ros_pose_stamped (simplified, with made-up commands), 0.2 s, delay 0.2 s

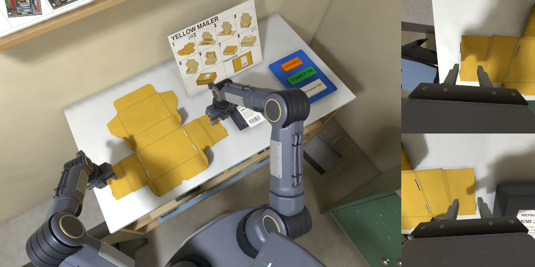R 535 -269 49, 0 9 -100, 0 -100 -9, 44. L 536 250 52, 0 -9 -100, -1 -100 9, 44. Base. Camera 119 29 1078, 36 -18 -92, -52 -86 -3
right_pose: {position: {x: 0.5354, y: -0.2688, z: 0.0489}, orientation: {x: -0.999, y: 0.000, z: 0.002, w: 0.045}}
right_gripper: {position: 0.0442}
left_pose: {position: {x: 0.5361, y: 0.2497, z: 0.0518}, orientation: {x: 0.999, y: -0.004, z: -0.002, w: 0.045}}
left_gripper: {position: 0.0438}
base: {forward: 0.0000, left: 0.0000, turn_left: 0.000}

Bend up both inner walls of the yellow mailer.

right_pose: {position: {x: 0.5358, y: -0.2714, z: 0.0484}, orientation: {x: -0.999, y: 0.000, z: -0.001, w: 0.044}}
left_pose: {position: {x: 0.5364, y: 0.2519, z: 0.0508}, orientation: {x: 0.999, y: -0.005, z: 0.000, w: 0.043}}
